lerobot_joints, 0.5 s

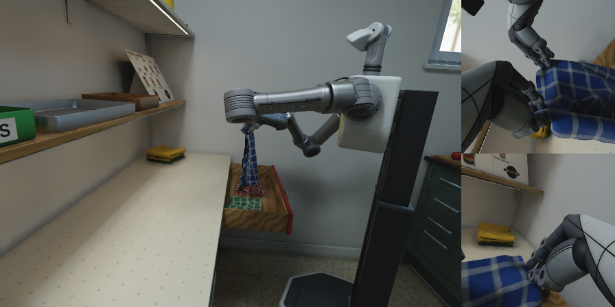R joints 30 23 -39 131 -15 -101 74, 603 -140 1091, 47 16 -86, 83 -42 37, 0, tips 17 40 134, 24 55 136, 6 56 136, -11 51 132. L joints 71 48 -88 136 5 -70 59, 558 -8 1092, 57 2 -82, -49 81 -32, 0, tips 18 -44 133, 24 -59 135, 6 -60 135, -11 -56 131. Torso joints 799. Base. Camera 76 1198 1313, 42 -87 -26, -89 -45 7
{"right_j1.pos": 29.8, "right_j2.pos": 22.8, "right_j3.pos": -38.8, "right_j4.pos": 131.0, "right_j5.pos": -14.9, "right_j6.pos": -101.4, "right_j7.pos": 74.3, "right_grip.pos": 0, "right_thumb_x.pos": 16.7, "right_thumb_y.pos": 39.7, "right_thumb_z.pos": 134.3, "right_index_x.pos": 24.5, "right_index_y.pos": 55.4, "right_index_z.pos": 135.9, "right_middle_x.pos": 6.3, "right_middle_y.pos": 56.2, "right_middle_z.pos": 136.0, "right_ring_x.pos": -11.0, "right_ring_y.pos": 51.3, "right_ring_z.pos": 131.6, "left_j1.pos": 71.5, "left_j2.pos": 47.5, "left_j3.pos": -87.6, "left_j4.pos": 135.7, "left_j5.pos": 5.2, "left_j6.pos": -69.6, "left_j7.pos": 59.3, "left_grip.pos": 0, "left_thumb_x.pos": 17.5, "left_thumb_y.pos": -43.5, "left_thumb_z.pos": 132.6, "left_index_x.pos": 24.0, "left_index_y.pos": -58.8, "left_index_z.pos": 134.6, "left_middle_x.pos": 6.1, "left_middle_y.pos": -60.1, "left_middle_z.pos": 134.6, "left_ring_x.pos": -11.4, "left_ring_y.pos": -55.9, "left_ring_z.pos": 131.3, "t1.pos": 799.0, "forward.pos": 0.0, "left.pos": 0.0, "turn_left.pos": 0.0}

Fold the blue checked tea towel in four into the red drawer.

{"right_j1.pos": 29.7, "right_j2.pos": 22.9, "right_j3.pos": -38.7, "right_j4.pos": 131.1, "right_j5.pos": -14.9, "right_j6.pos": -101.3, "right_j7.pos": 74.2, "right_grip.pos": 0, "right_thumb_x.pos": 17.8, "right_thumb_y.pos": 51.9, "right_thumb_z.pos": 130.9, "right_index_x.pos": 22.8, "right_index_y.pos": 47.2, "right_index_z.pos": 132.9, "right_middle_x.pos": 6.0, "right_middle_y.pos": 50.8, "right_middle_z.pos": 133.3, "right_ring_x.pos": -11.0, "right_ring_y.pos": 51.2, "right_ring_z.pos": 131.5, "left_j1.pos": 71.6, "left_j2.pos": 47.3, "left_j3.pos": -87.6, "left_j4.pos": 135.6, "left_j5.pos": 5.2, "left_j6.pos": -69.7, "left_j7.pos": 59.3, "left_grip.pos": 0, "left_thumb_x.pos": 17.6, "left_thumb_y.pos": -49.6, "left_thumb_z.pos": 130.5, "left_index_x.pos": 23.3, "left_index_y.pos": -54.6, "left_index_z.pos": 132.9, "left_middle_x.pos": 6.1, "left_middle_y.pos": -58.3, "left_middle_z.pos": 133.8, "left_ring_x.pos": -11.4, "left_ring_y.pos": -56.5, "left_ring_z.pos": 131.3, "t1.pos": 799.0, "forward.pos": -50.6, "left.pos": 117.8, "turn_left.pos": 2.6}
